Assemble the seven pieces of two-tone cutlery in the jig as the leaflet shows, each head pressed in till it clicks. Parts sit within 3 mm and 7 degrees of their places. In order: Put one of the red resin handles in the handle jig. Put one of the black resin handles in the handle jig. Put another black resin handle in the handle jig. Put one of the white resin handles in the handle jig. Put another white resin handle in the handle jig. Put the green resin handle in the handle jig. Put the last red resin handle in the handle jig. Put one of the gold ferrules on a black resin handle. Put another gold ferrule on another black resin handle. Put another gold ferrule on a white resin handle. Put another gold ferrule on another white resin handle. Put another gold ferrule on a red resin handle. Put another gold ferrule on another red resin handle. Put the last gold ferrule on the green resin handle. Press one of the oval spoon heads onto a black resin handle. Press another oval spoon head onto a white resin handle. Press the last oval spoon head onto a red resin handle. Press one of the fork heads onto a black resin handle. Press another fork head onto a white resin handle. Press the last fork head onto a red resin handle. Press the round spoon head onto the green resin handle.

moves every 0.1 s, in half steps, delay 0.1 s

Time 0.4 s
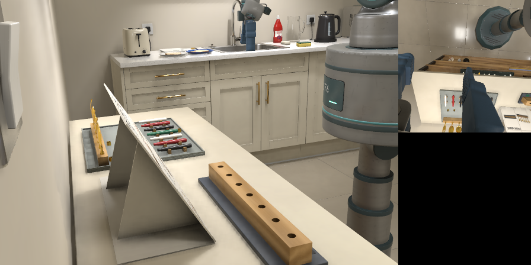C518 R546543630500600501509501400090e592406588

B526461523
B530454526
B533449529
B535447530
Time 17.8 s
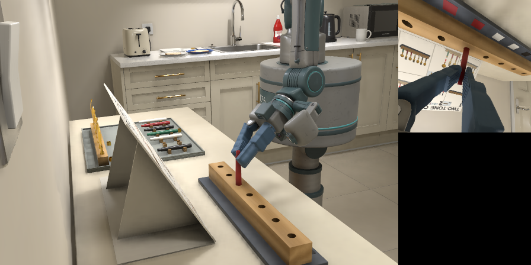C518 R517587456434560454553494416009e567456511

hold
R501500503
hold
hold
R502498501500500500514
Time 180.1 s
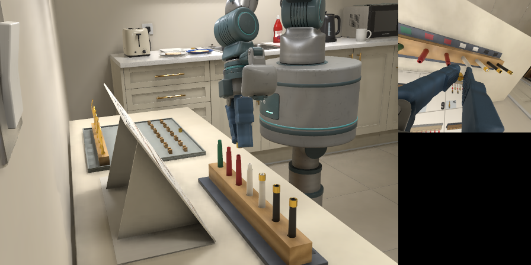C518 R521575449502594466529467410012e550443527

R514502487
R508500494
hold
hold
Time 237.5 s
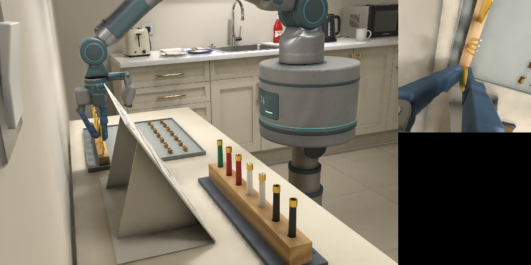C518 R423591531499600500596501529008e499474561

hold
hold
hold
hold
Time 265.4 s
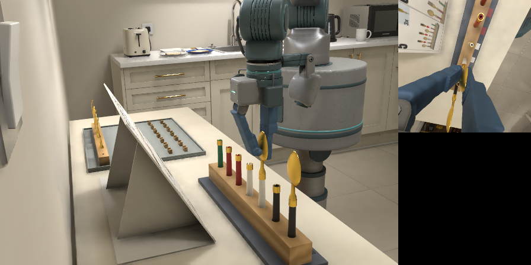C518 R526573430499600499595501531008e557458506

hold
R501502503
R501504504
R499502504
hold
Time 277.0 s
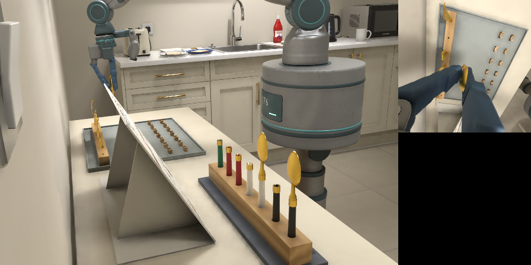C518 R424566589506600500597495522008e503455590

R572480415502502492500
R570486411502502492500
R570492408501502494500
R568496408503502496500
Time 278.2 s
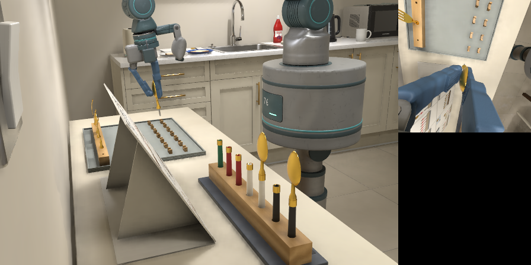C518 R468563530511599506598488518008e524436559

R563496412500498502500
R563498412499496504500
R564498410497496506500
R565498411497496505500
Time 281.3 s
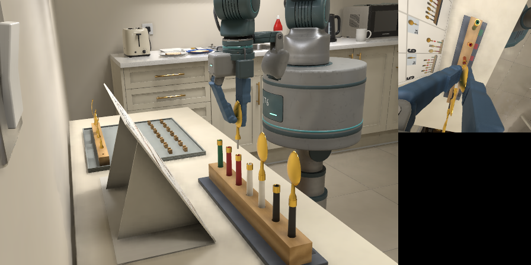C518 R517564458499600500595501531008e554439523

R503516503497500501500
R504518501
R501512503
R501508503
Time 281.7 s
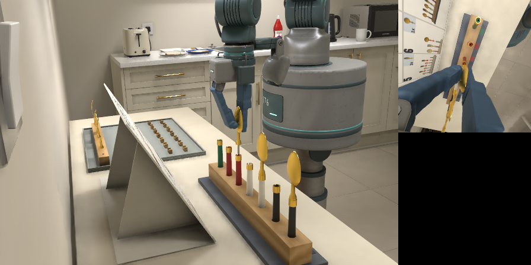C518 R518568458499600499595501531008e553440522

R501508503
hold
hold
hold
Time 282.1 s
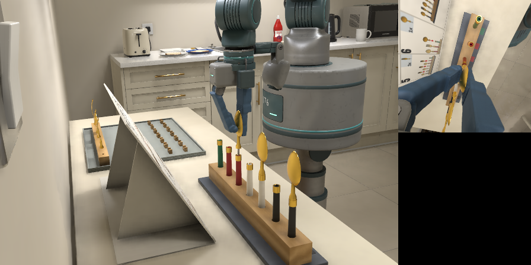C518 R518570458499600499595501531008e553441521

R501506503
R501514503
R501522503
R501526503
R501526504
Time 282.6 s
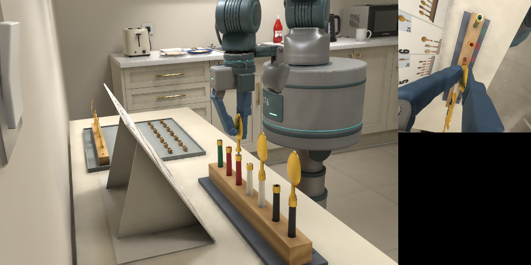C518 R518572458499600499595501531008e552443520

R503530505
R503522505
hold
R503512505
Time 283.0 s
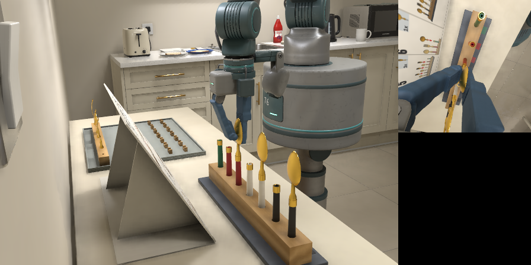C518 R518574458499600499595502531008e552444519

R503504505
R503496505
R504490506
R503490505
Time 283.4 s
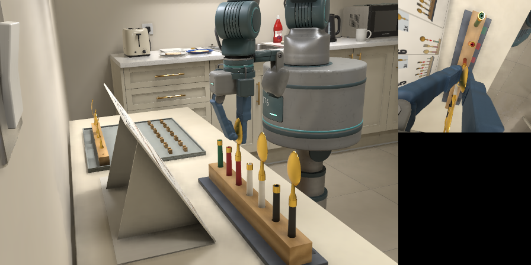C518 R518574458499600499595501531008e552444519

hold
hold
R501500503
R501502504
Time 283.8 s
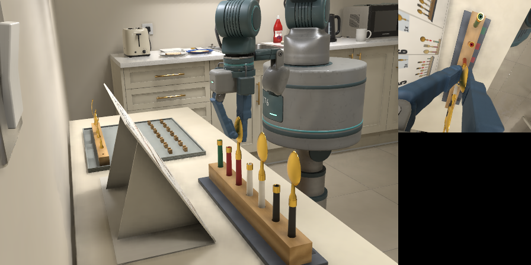C518 R518573458499600499595501531008e552443520

R501502504
hold
hold
R501498503500500500515
R501498503500500500514
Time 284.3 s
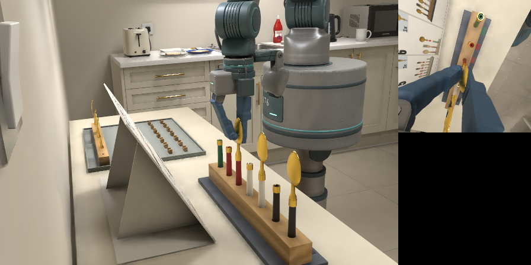C518 R518574458499600499595501531008e552443520

hold
hold
R501494503
R505484504
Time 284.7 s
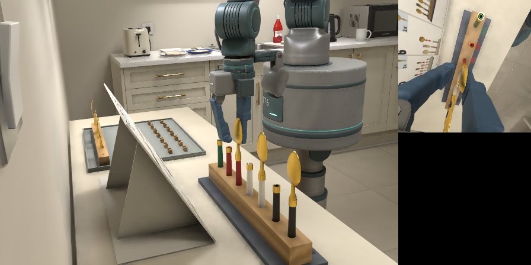C518 R518574458499600499595501531022e552444519

R509472505
R507452504
R505436504
R503438505
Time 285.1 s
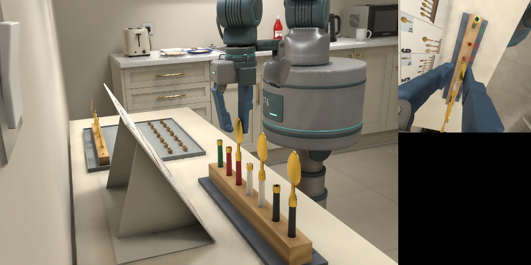C518 R519566458499600499595501531022e553440522

R500452513
R491468535503502499500
R485478560
R477488585505502497500
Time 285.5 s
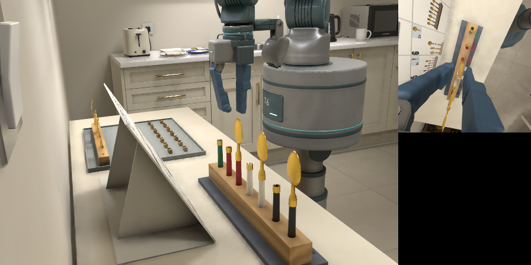C518 R517558463499600500595501530022e555434527

R475494599508504494500
R471498600508504494500
R467498597508504494500
R462500593506502493500
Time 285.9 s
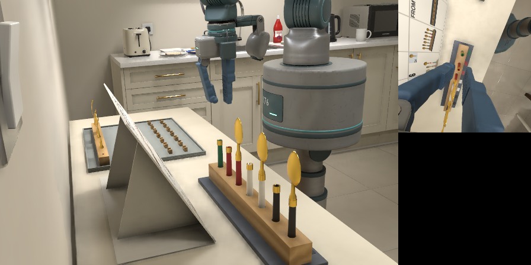C518 R511557484503600504596496528022e552429537

R458502588505502495500
R453504584505504497500
R449506579503504497500
R443508574501502496500
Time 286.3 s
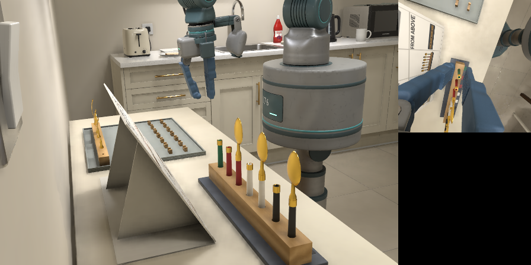C518 R501558502507600507596491525022e546427545

R437508568501502498500
R434510562
R432512557500500500500
R425514551498498501500
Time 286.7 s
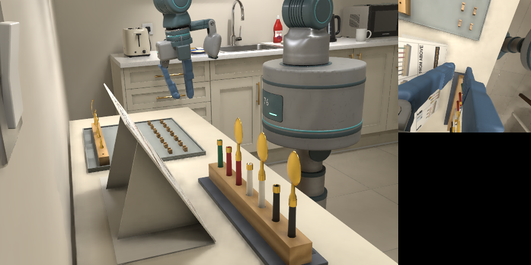C518 R487561517510599506596489524022e538429551

R420514548497498503500
R417516542497498503500
R413518539497498505500
R409518538496496507500
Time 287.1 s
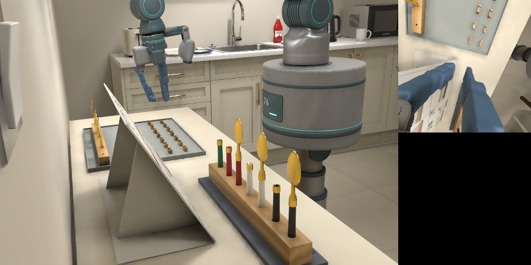C518 R469564526509600504596490526022e527435555

R405518538495496509500
R404520539495496509500
R403520539497498510500
R406520537497498512500
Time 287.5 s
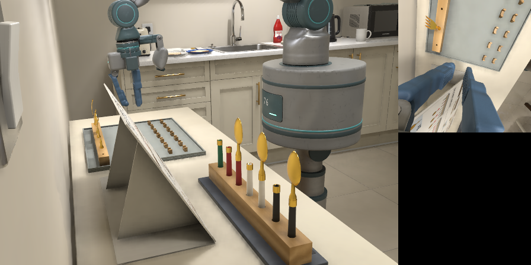C518 R448569535504600501596496529022e516443560

R408520535497500511500
R419518532497500510500
R431516527
R448514520501500504500
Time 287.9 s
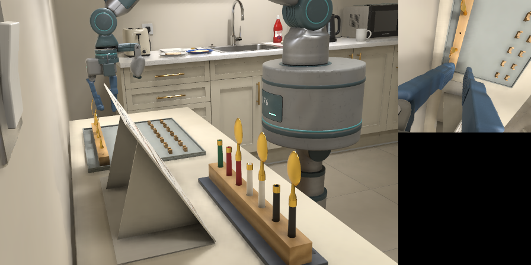C518 R429574542499600499596502529022e507454564

R462512515
R476510509
R486506506
R495502503
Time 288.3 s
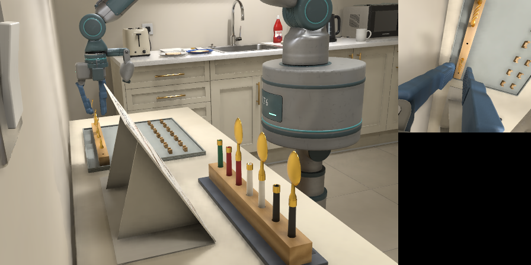C518 R421577546498600499596503529022e502462566

hold
R502498501
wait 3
R502498499
R503498497
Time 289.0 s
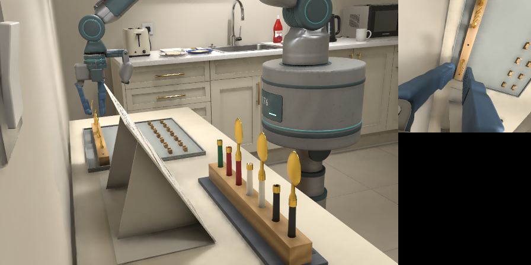C518 R420577546497600499596503529022e501463566

hold
hold
hold
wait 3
R502508501
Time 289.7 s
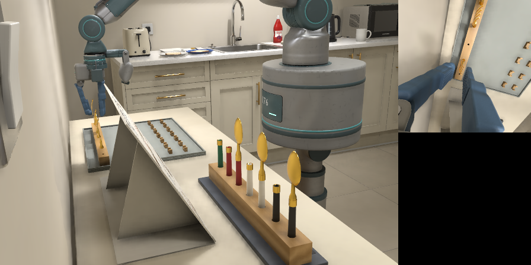C518 R420577545497600499596503529022e501463566

R502520501
R501538498
R499552498
R499556498
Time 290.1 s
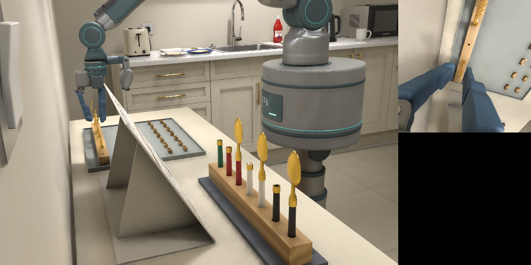C518 R420584545497600499596503529022e500466566

R498550499
R498536499
R500522500
R500508500
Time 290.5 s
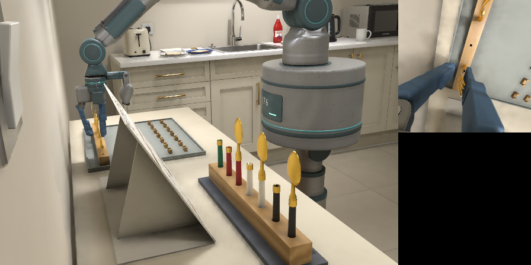C518 R419594545497600499596503529022e497474565

hold
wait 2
R502498499500500500478
hold
hold
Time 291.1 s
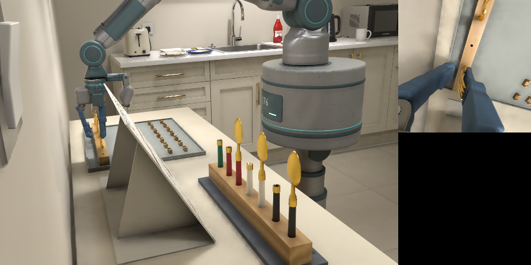C518 R419595545497600499596503529022e496475565

hold
hold
R504496501
R504488501
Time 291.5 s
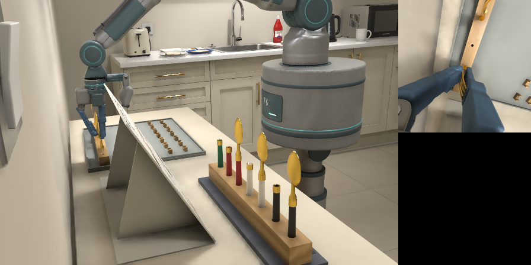C518 R418595544497600499596503529006e496475565

R504474501
R504464501
R504460501
R504468501
